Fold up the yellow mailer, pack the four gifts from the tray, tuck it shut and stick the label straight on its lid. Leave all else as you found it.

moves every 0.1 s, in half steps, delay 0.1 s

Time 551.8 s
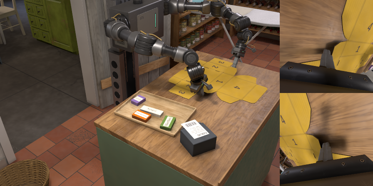C533 R575728592532588536442548434000e495649590 L639728665468588464441452435000e625650740

R543442550 L455444451
R562446573 L435448429
R567478579 L430476423
R573512580500500500500 L430512420
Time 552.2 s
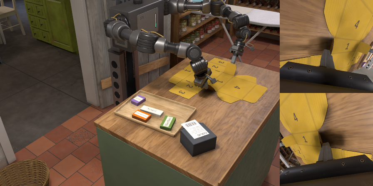C533 R584719603533587537442550435000e503645595 L630720654467587462442450436000e622647734

R567534572 L437534425
R545540549 L457540450
R519532523 L479532478
R502518506 L495518497
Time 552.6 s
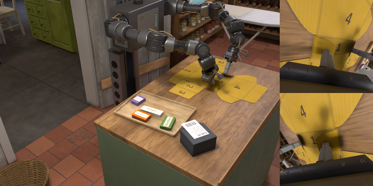C533 R596725615533587538442550435000e512650601 L619725642467587463442450435000e619651725

R497502500 L500502503
R487472485 L513470515
R475438469 L527438530
R465412467 L529412536
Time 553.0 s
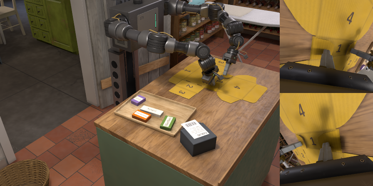C533 R594723614533587537442550435000e509647599 L621723643467587462442450436000e620648728

R458410477497500503500 L520410543502500499500
R437434489491500508500e447436473 L503434564508500494500
R412462500487500513500 L490464588514500489500
R394486509484500515500 L478486603519500485500e519462577
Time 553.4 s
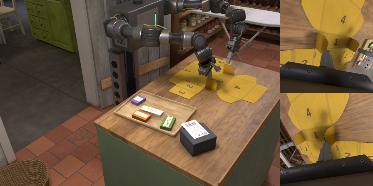C533 R584708610531589534441546433000e498635593 L623708654470589465441454434000e624639740

R395494516483498517500 L471494604520500484500
R395506523481498518500 L464506602520500484500
R396518531480500519500 L457518599520500484500
R398524534480500519500e471474493 L456524598520502484500e501474543
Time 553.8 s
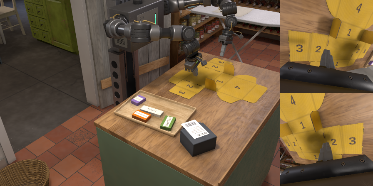C533 R562708613520595522437530429000e487630589 L617708675481595477437470429000e626634753

R398526537481500518500e480474498 L455526596522502482500e498470533
R404532534481500518500 L454532589520500484500e495470517
R411546536482500520500 L452544580520500484500e497482503
R428562535484500518500 L456562569520500486500e498500481
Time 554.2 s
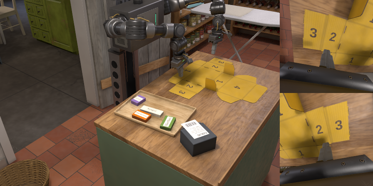C533 R542714620509599508434512426000e485627589 L608714694493599490434488426000e626628758

R443574534486500514500 L462574554517500489500
R466566522492500509500 L476566530509500492500
R486550509 L489548512
R497524500 L498524501
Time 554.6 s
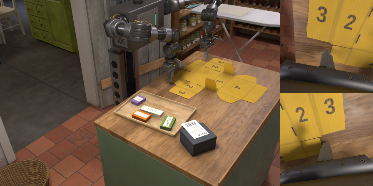C533 R533727626500600500433500426000e491633589 L601727703500600499433500425000e626634753

hold
R500500500
L498500501
hold
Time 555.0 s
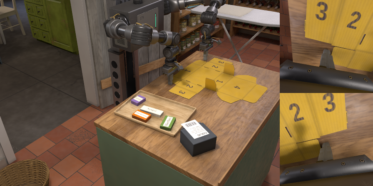C533 R532729626500600500433500425000e491634589 L601729703500600499433500425000e626635753

R503502503 L495502497
R506506511500498500500 L489506493
R509508514 L484508490
R511504514 L486506489
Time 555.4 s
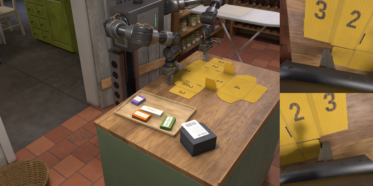C533 R533730627500600500434500425000e493635590 L600730702500600499433500426000e626636751

R510504512 L490502490
L495502494
R506494508 L495494494
R506480508 L495480494
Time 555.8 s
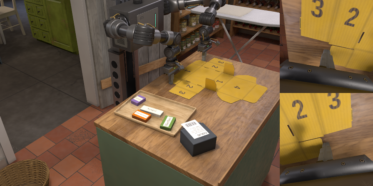C533 R534730628499600499434499425000e494635591 L599730702501600500433501425000e626635749

R509464511 L493464488498500501500
R513456515 L487456485
R518456522503500495500 L481456480495500504500
R526460528509500492500 L476458473492500509500
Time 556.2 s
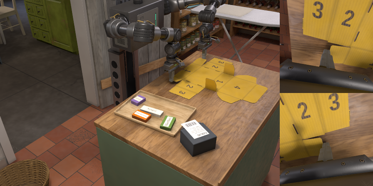C533 R535723629499600499434499425000e494629592 L598723700501600501434501425000e624630749

R517480517517500486500 L483478483484500515500e507496541
R496508495525500477500e414530451 L505508506475500523500e523530598
R482532478531500472500e376558433 L521534522469500528500
R479538478533500471500 L522538524467500529500
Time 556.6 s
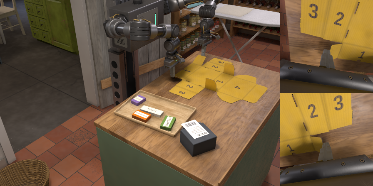C533 R535720630510599511434515426000e481634585 L597720700490599489435485426000e628634764

R486534486533500471500 L513532515467500529500
R493532495531500472500 L502530506469500528500
R503524503528500477500 L495524497472500523500
R512514511519500485500 L491514489481500515500
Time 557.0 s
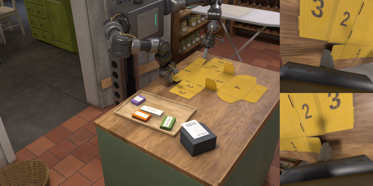C533 R533727628528590532440543432000e460648578 L599727702471590468440457432000e628647784

R523486525508500491500 L480488475491500508500
R537452542 L466454458
R552442561e571460514 L445442439
R566464575 L432462423
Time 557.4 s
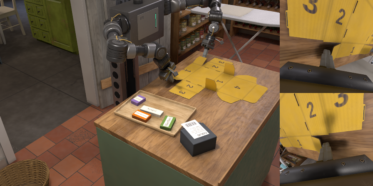C533 R539722634533587537443550435000e466645579 L594722696467587462443450435000e629645779

R572496578 L430496420e501492393
R572524578 L433524421e497508392
R555536564 L447536438
R530536537 L468536464
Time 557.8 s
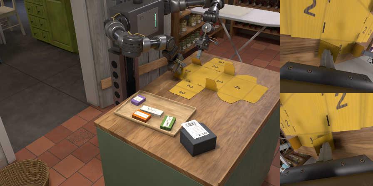C533 R553723649533587537443550435000e486647585 L580723680467587463442450435000e629646758

R509524511 L490526490
R500512503
R491484492 L506484511
R478448476 L520448525
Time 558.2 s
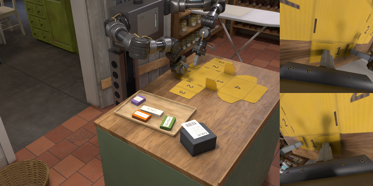C533 R555726652533587537443550435000e487649586 L578726678467587462443450435000e629648757

R470418460 L536418535502500499500
R468408451497500503500e446426490 L543408537503500497500
R471422436492500509500e456426497 L560422536509500492500
R475448409484500515500e466432502 L587448534515500487500
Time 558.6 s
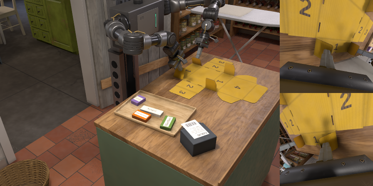C533 R549711644532588536442548434000e477636583 L585711684468587463442452435000e628636768

R480478390481500518500e478452505 L607478536520500484500
R478500381480500519500e484468503 L616500537522500482500
R474514379480500519500e491482502 L615512540520500481500
R473520378480500519500e494484502 L615520540520500481500
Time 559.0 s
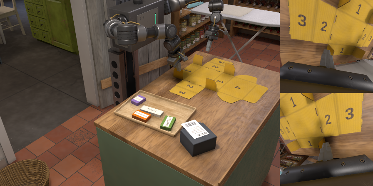C533 R545707622522595524437533429000e473629584 L606707692478594475438467429000e627630770

R474526382480500516500e504488505 L613526540520500481500
R477532390480500516500 L608532538520500484500
R478554404480500516500 L595552534519500482500
R483582429483500517500 L570582526517500483500
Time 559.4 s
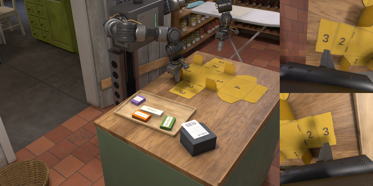C533 R540712599510599512434516426000e474628584 L628712700489599488435484426000e627629766

R487590456486500511500 L542590517514500486500e505534465
R494572479492500506500 L520572509
R498540494 L505540503
R498514501
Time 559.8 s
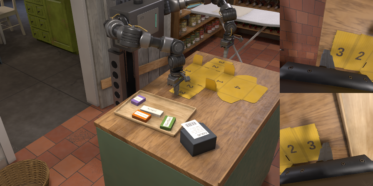C533 R538728591503600505434506425000e479635584 L636728702496600496434494425000e628635761

hold
hold
hold
hold
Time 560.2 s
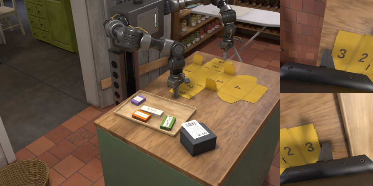C533 R538729591503600504434505425000e479636584 L636729703497600496434495425000e628636761

hold
R505504506 L498504494
R512508508 L494508487
R514508511 L493508485
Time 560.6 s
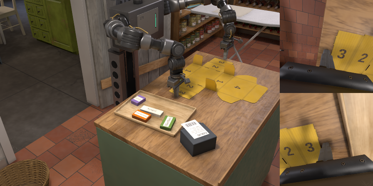C533 R538729592503600504434505425000e480636584 L635729702497600495434495425000e628636760

R512504508 L493504488
L494502492
R505500506 L496498495
R505484506 L496482495
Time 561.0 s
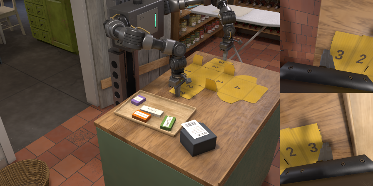C533 R540730593503600504433505426000e482636585 L634730700497600496434495425000e628636759

R508464509 L494464492
R511450514 L487452487
R515450519 L482448484
R522454524 L478454476
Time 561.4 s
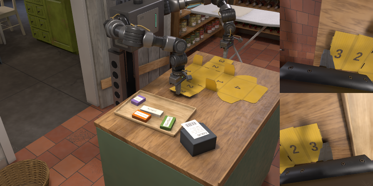C533 R541723594503600503433504426000e482632586 L634723699498600496434496425000e627632758

R526458528502498499500e518468516 L476458471
R532462536 L471464464
R529472533503498497500 L473472467495502504500
R505494503514500489500 L496494495487502513500
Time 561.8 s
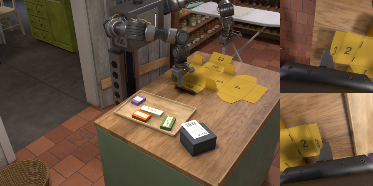C533 R545714599503600503434504425000e486626589 L629714694498600496434495425000e625627755

R476518471525500477500 L526516528476500522500
R464534459531500472500 L536534541470500527500
R468542467531500472500 L529542533466500528500
R479558478531500472500 L519558523467500529500e509562575
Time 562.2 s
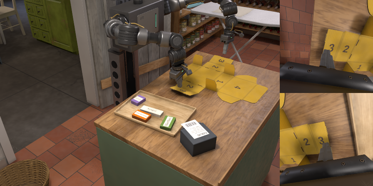C533 R541718595517597520436526428000e467636581 L633718698483597480436474428000e628636772

R490568488530500473500 L513568515470500527500
R503548500522500479500 L499548498478500518500
R514514514514500489500 L486514483486498511500
R525460531 L473460470
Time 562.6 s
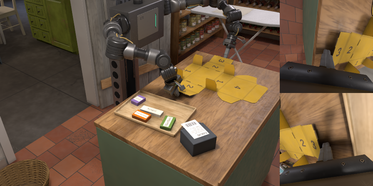C533 R540728593532588536442548434000e459647578 L635728700468587464442452435000e629646779

R530424540502500499500 L467424465498500501500
R541404547e522444508 L459404456
R546408553e532448510 L453408448
R555422561e544458513 L447422438
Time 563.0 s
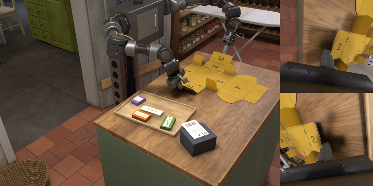C533 R547714601533587538443550435000e463638580 L628714693467586462443450435000e628638776

R560440567e554470515 L442440432
R568464574e568478520 L432464423
R568488577 L432488423
R560512567 L440512433
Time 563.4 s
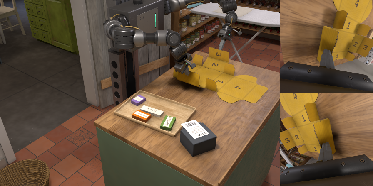C533 R559703615533587538443550435000e476634583 L615703679467587462442450435000e628634765

R549522553 L453522445
R536518541 L464518459
R528508531 L472508469
R515502519 L483502483
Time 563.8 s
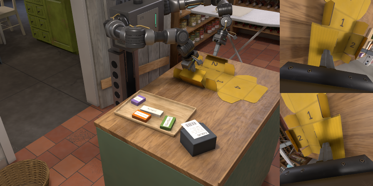C533 R568706625533587538443550435000e486636586 L606706668467587462443450435000e627636756

R501500502 L500500500
R472494469 L528494531
R445484439 L555484561e505484563
R434466425 L566466575
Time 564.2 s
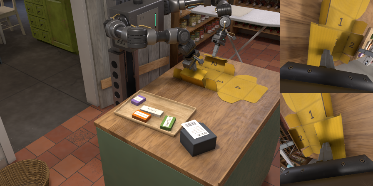C533 R566705623533587538443550435000e480635584 L609705671467587462443450435000e628635761

R437450432500502500510 L560450570500498500510
R458452454501508504507 L539452554504492502507
R482468481502516509512 L515464534508484501512
R506486508504524512500 L493482516514476501500
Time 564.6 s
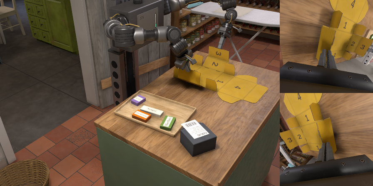C533 R555697611533587537440550437004e470631582 L618697683468587462445450433010e627630772

R520498525504530515512e529490510 L477494506517468502514
R526504535505534516500e540490514 L466502499518466503500
R528504537505534516507 L466500499517464505507
R528504537505534516500 L466500499517466505500
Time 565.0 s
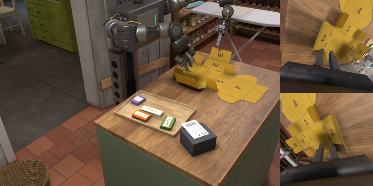C533 R559696616531589533423544454025e477629585 L614696685474590466463458417025e627629770

R526506535505534516507 L466502499518466503508
R526506535505534516500 L466502499518466503500
R526504535505534516508 L466500499518464503507
R526504535504534517500 L464500501518464503500e493478472
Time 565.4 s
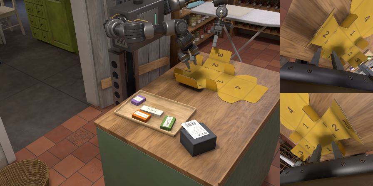C533 R565697623529591530410536476040e486629588 L607696684480594471486468406040e626627765

R526504538505534516507 L464500501518464503507e492480468
R525504537505534516500 L466500502517466505500e492484468
R526508535505534516509 L466504502517466505509
R531522534505536516500 L468512502515464503500
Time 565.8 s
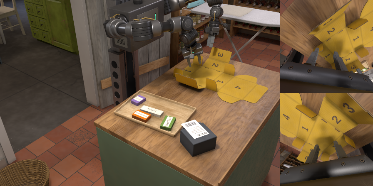C533 R570698631524593527403525500055e496629593 L600696685484596478510480403054e624623759

R536538535506536513510 L471524503513462503509
R541548534506536511500 L475532505509462505500
R542554536508536509509 L477536506509462505508
R542556536508536509500 L477536506508462504500
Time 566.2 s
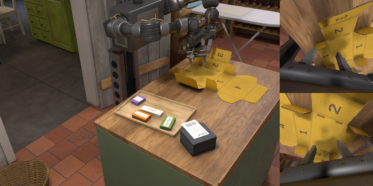C533 R578706638522594525405516525074e507635599 L594701685486597483536489408072e625626754

R541556534506536511510 L475536505508464504509
R541556534506538511500 L475536505508462504500
R542556536506538511509 L477538506508462504509
R542556536508536509500 L477538506508462504500
